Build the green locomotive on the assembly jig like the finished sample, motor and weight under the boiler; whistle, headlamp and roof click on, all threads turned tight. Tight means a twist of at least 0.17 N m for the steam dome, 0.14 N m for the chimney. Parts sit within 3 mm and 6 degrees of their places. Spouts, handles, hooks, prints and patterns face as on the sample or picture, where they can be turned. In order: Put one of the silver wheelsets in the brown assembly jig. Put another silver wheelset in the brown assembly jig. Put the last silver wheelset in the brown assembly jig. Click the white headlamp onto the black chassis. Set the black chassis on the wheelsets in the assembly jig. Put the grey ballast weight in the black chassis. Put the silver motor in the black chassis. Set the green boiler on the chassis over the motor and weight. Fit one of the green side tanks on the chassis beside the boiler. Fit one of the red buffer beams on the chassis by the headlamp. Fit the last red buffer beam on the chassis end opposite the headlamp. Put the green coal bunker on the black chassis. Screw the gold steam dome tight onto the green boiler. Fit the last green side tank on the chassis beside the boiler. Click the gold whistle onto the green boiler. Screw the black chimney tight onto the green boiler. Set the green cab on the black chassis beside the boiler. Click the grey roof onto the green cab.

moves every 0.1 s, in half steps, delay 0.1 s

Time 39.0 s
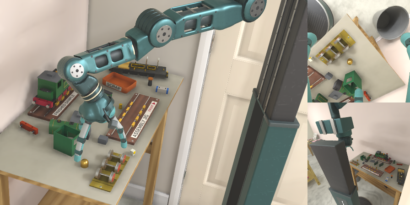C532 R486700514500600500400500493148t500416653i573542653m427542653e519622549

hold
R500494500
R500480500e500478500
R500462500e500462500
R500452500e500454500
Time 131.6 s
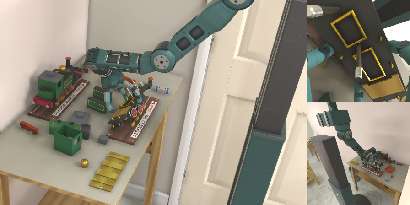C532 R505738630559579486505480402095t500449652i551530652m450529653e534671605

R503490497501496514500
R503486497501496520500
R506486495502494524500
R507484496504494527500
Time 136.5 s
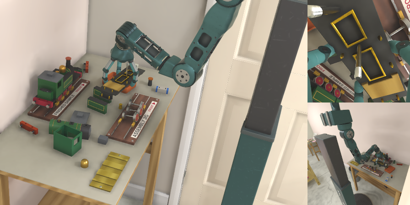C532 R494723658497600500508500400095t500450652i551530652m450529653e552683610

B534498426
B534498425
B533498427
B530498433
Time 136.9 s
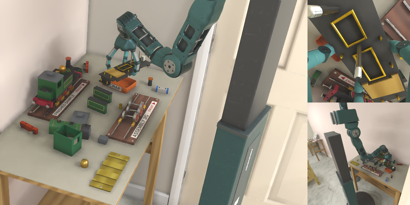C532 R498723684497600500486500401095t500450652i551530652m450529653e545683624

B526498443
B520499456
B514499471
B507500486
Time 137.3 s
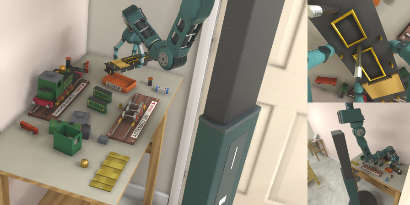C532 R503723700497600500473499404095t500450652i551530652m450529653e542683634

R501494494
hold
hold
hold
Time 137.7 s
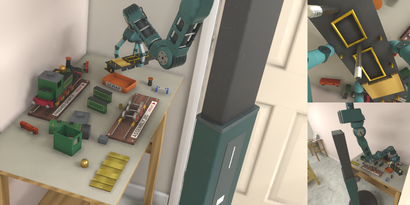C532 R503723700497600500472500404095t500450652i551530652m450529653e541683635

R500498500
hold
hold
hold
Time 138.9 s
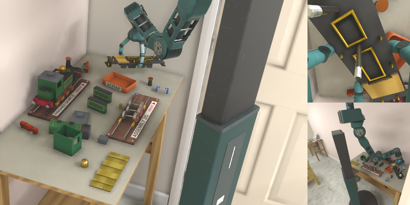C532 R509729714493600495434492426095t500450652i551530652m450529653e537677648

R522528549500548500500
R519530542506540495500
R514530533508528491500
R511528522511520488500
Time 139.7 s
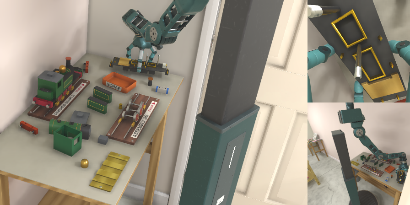C532 R514741725499600504412501452095t500450652i551530652m451529653e532671659

hold
hold
hold
R500500500501502502500
R500506500
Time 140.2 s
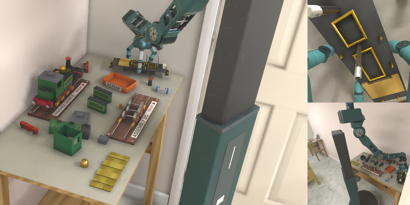C532 R514741725499600505412501453095t500450652i551530652m451529653e532671659

R502510499
R500508500
R500508500
R500506500
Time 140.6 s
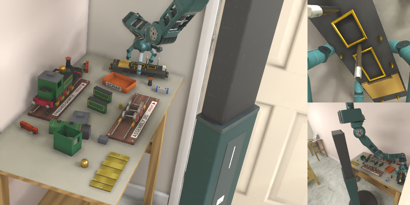C532 R514744725499600505412501453095t500450652i551530652m451529653e532670659

hold
R500498500
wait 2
Rt500484500i511506500m487507500
Rt500474498i514508499m484509498
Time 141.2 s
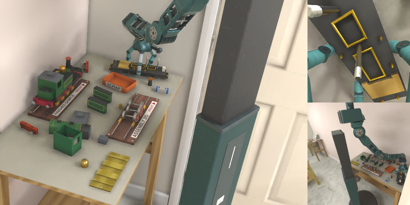C532 R514744725499600505412501453098t500447653i552530653m449530654e532670659

Rt500470495i517510497m480512496
R502504499t500491498i510506498m492505498
Rt500509501i500500501m502499500
R500502500t500515503i495497502m507496501
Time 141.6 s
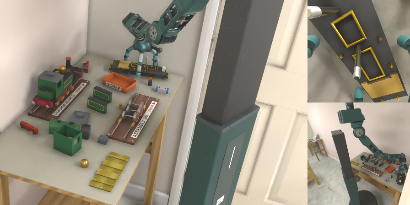C532 R514744725499600505412501453134t500427650i567539651m434538652e532670659

Rt500511502
Rm503498501
Rt500504500i498499500
Rt500502500
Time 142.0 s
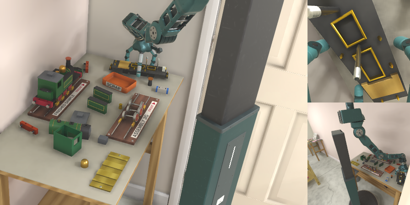C532 R514744725499600505412501453119t500439652i562536653m439535653e532670659

Rt500500501
Rt500499500
R500498500t500500499
R500484500t500500499
R497468497502498499500
R489454483505482493500
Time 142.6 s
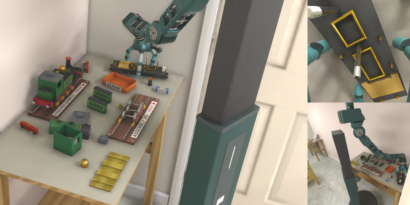C532 R514742725499600505412501453118t500439652i561535652m440535653e532671658

R479448462507466484500
R469446437512452477500
R464450416512444474500
R470462395508448478500
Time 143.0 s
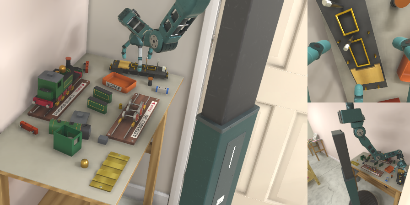C532 R509732717508599512428514433118t500439652i561535652m440535653e534678644

R480472384504456483500
R492482380500464490500
R501488378495470494500
R508494377490474498500
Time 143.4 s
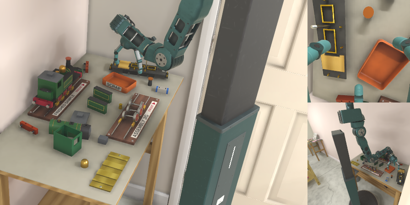C532 R506726693514597519453523415118t500439652i561535652m440535653e543684627

R510498377489476499500
R513502378486474499500
R516504378484472500500
R520506380482470500500
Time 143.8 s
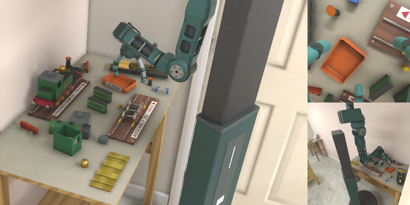C532 R508725668512598514469517406118t500439652i561535652m440535653e556686617

R521508381480468498500
R521510390482466497500
R518512399482466497500
R516516412482468497500
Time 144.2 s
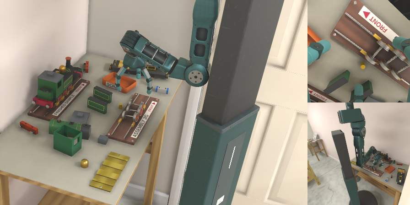C532 R512727645511599505492506401118t500439652i561535652m440535653e569685615

R516518425485470497500
R514520439487474497500
R512520451490476498500
R506520466493484498500
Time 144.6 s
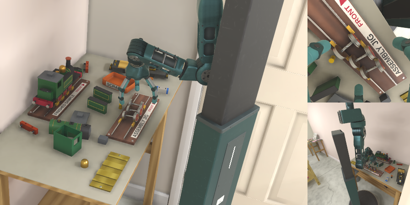C532 R515731629513599498514496401118t500439652i561535652m440535653e575684618

R503518482496490498500
R501512492
hold
hold
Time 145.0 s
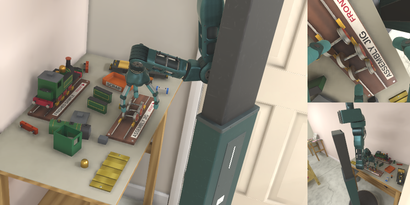C532 R516733626514599497519495402118t500439652i561535652m440535653e576684619

hold
Rt500515500i489494501m511494501
Rt500514501
Rt500513501i489494501m511494501
Rt500511500i489494500m511494500
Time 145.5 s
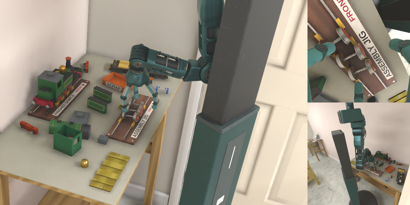C532 R516733626514599497519494402095t500452653i552530653m449530654e576684619

Rt500511500i490494500m510494500
Rt500509501i491495500m510494500
Rt500508501i492495500m508495500
Rt500509500i493496500m508495500
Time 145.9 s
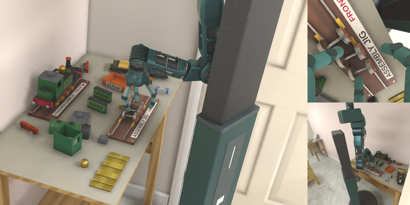C532 R516733626514599497519495402070t500464653i541524653m460523654e576684619

Rt500511499i493496500m508496500
Ri493496500m507496500
Ri493496500m507496499
Ri493496500m507496499
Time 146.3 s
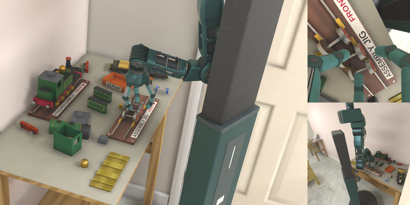C532 R516733626514599497519495402049t500475653i533519654m469518654e576684619

Rt500501500i492496499m508496499
Ri493496499m507496499
Ri493496499
hold
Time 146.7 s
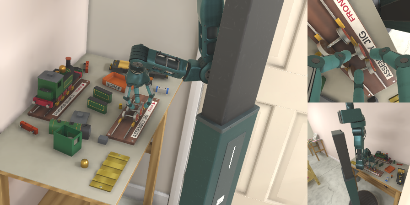C532 R516733626514599497519495402035t500476653i524514653m478513653e576684619

hold
hold
hold
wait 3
R499510496512498495500
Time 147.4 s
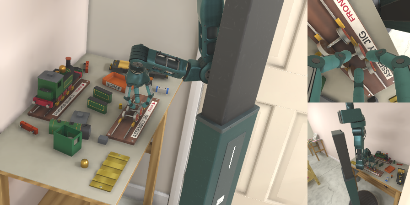C532 R516733626514599497519495402031t500477653i521512652m479512652e576684619

R498520491524498491500
R499526493521498493500
R503526500
R505524503
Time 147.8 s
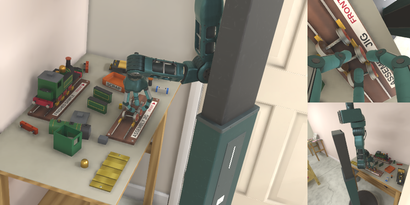C532 R516738626518598509520506402031t500477653i521512652m479512652e573684621

R504520502
hold
hold
R500500500
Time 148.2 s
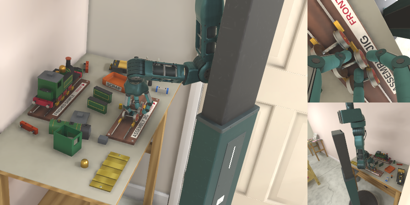C532 R517740626518598509520505402031t500477653i521512652m479512652e573684621

hold
Rt500503500i498499500m502499500
Rt500505500i496498500m504498500
Rt500505500i496498500m504498500
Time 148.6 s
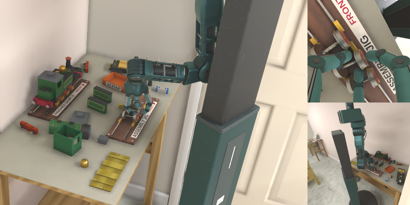C532 R517740626518598509520505402027t500479653i519511652m481511652e574684621

Rt500505500i496498500m504498500
Rt500505500i496498500m504498500
Rt500505500i496498500m504498500
Rt500505500i496497500m504497500
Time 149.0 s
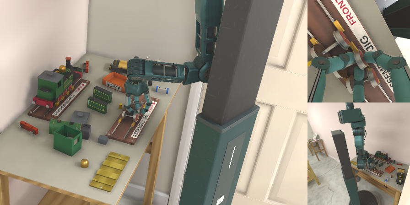C532 R517740626518598509520505402016t500485653i515509653m485509653e574684621

Rt500506500i499500500m504497500
Rt500500499m505497500
Rt500499499m505497499
R502500499m506497499
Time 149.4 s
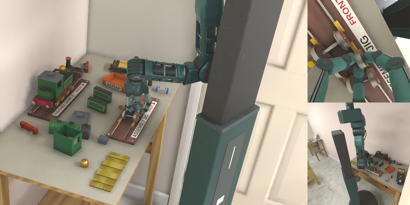C532 R517740626518598509520505402013t500487653i515509653m489506653e574684621

Rm506497499
Ri498499499m502499499
Rt500507497i490494495m508495494
Rt500512494i483490490m515491489
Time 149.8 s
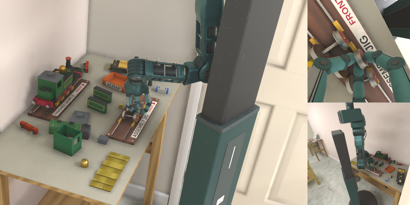C532 R517740626518598509520505402010t500487652i515509653m491505653e574684621

Rt500516491i478487486m520488485
Rm519489487
Rt500512493
hold
Rm518490488
Rm518490488
hold
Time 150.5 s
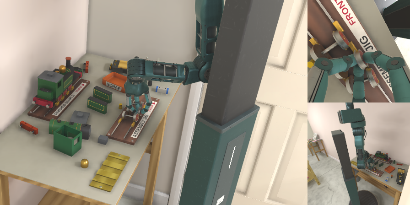C532 R517740626518598509520505402006t500490651i514508652m493504651e574684621

hold
R500496500
R500494500
R500492500501498507500
R500492500504496515500
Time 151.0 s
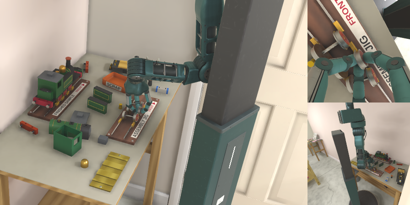C532 R517739626516598509520506402006t500490651i514508652m493504651e574684622

R498494501505494519500
R496496501505494519500
R496498501505496512500
R496500501i478488486m518491488
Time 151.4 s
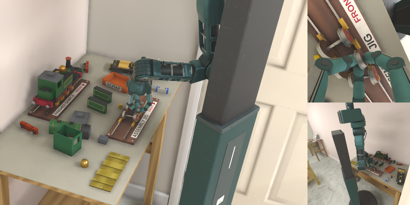C532 R516739626504599513523512403006t500490651i514508652m493504651e579683625

Rt500511494m518491488
Rm518491488
Ri478488487m518491488
Rm518491488
R500500500m518491488
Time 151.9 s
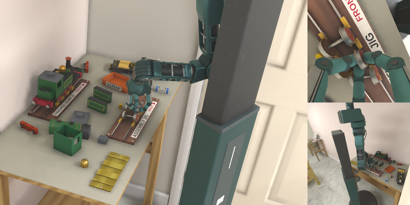C532 R515739626504599513523512403006t500490651i514508652m493504651e579683625

R500506500m519491488
R500512500m519492488
R500514500m519492488
R502510499m519492488
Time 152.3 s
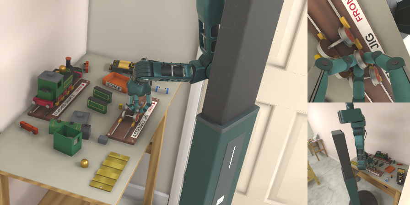C532 R515740627504599513523512403006t500490651i514508652m493504651e579683625

Rm519492487
Rm519492487
Ri478488486m519492487
Ri478488486m519492488
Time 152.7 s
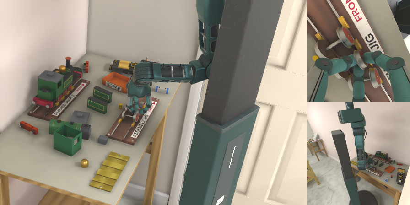C532 R516741626504599514523512403006t500490651i514508652m493504651e579683625

Rt500496498i497498497m500501498
Rt500494499i504502500m496502500
Rt500494499i504502499m496503500
Rt500494499i504503499m496503500
Rt500492501i505503500m496503500
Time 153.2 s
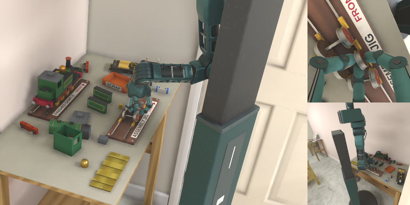C532 R516741626504599513523512403015t500484649i517510651m490506651e579683625

Rt500494502i507504501m495503500
Rt500496503m495503501
hold
Rm498501501
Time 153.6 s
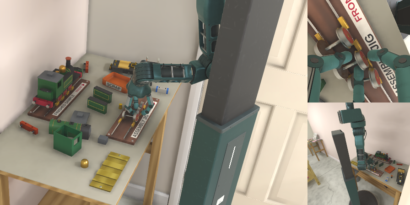C532 R516741626504599513523512403029t500477651i524514652m484509651e579683625

hold
hold
R500484500i497498501m497502501
R500466500500502503500
R497444497494508508500i496498500
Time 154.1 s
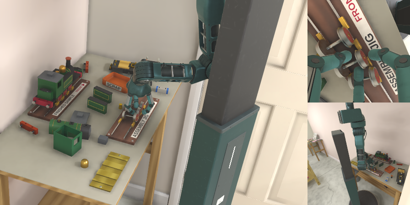C532 R516738626503599513522512403031t500477652i523513653m481511653e579683625

R494436489486512514500t500502500i497498499m503499499
R488446473479508507500t500500501m499500500
R485470460476500496500i499499500
R485500460480498485500t500499500
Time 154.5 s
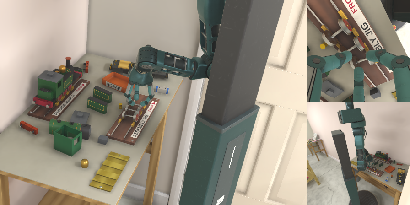C532 R514728621500600500517500401029t500477653i520512652m481511652e578683624

R489524468487498477500
R493532479493500479500
R497526490499500486500
R500516497501500492500
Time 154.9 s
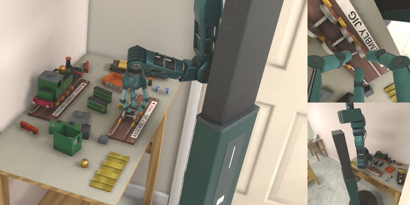C532 R512733616513599495517492402029t500477652i520511652m480512653e571685621

hold
R501500502
hold
R500502500
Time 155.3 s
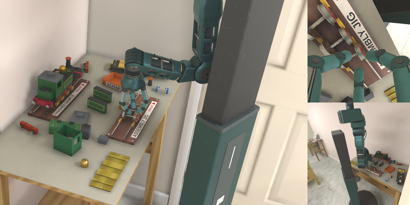C532 R513733616514599495517492402029t500477652i520511652m480512653e570685620

R500512497507500496500
R502522496513498494500
R502526496510498497500
R503526497
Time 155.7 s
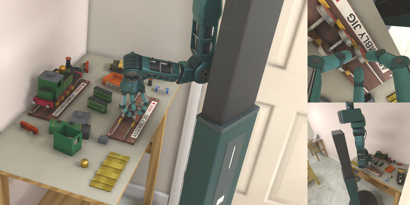C532 R513737616517599501518498402029t500477652i520511652m480512653e568685621

R503520500
R503514500
hold
hold
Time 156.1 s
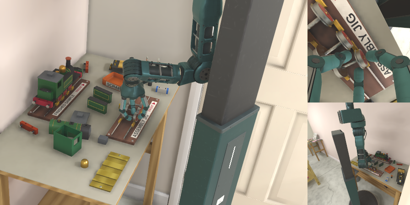C532 R513740616517599501518498402029t500477652i520511652m480512653e568685621

R500500500
hold
Rt500502500i498499500m503498500
Rt500504500i496497500m505497500
Rt500504500
Rt500504500i495497500m505497500
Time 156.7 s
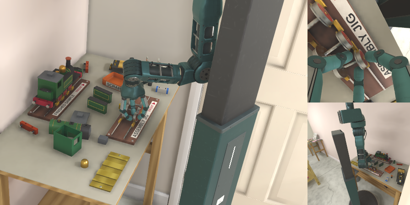C532 R513740616517599501518498402022t500480652i517510653m484509653e569685621

Rt500504500i495497500m505497500
Rt500504500i498499500m505497500
Rt500504500i500500499m505497499
Rt500504500m503498499
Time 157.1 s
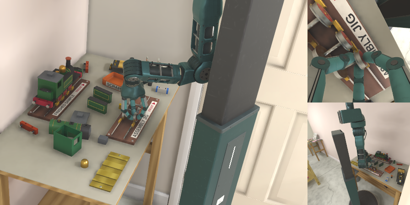C532 R513740616517599501518498402014t500485652i515509653m488507653e569685621

Rt500505500m501500499
Rt500505500
Rt500505500
Rt500501499i498499499m501499499
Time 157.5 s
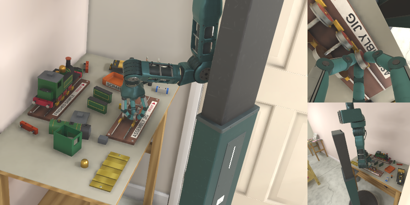C532 R513740616517599501518498402011t500489653i516509653m489506652e569685621

Rt500506496i490494495m509495495
Rt500512493i483490491m516491491
Rt500516491i479488488m518489488
hold
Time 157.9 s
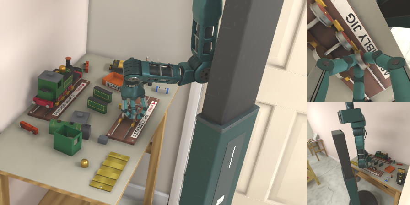C532 R513740616517599501518498402006t500492651i515508652m493504651e569685621

Rt500514492m516491489
Rt500513492
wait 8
R500496500
R500492500501500502500
R500490500503496510500i480488487
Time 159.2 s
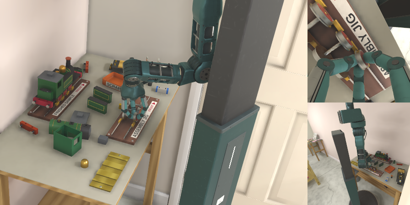C532 R513740616517599501518498402006t500492651i515508652m493504651e569685621

R500492500507492518500
R501494502508490522500
R500498500506490523500
R498500501
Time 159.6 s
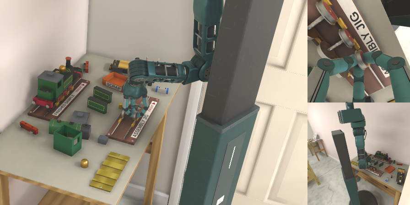C532 R513738616504600506523505403006t500492651i514508652m493504651e574684626

hold
R498500501500500500500
hold
hold
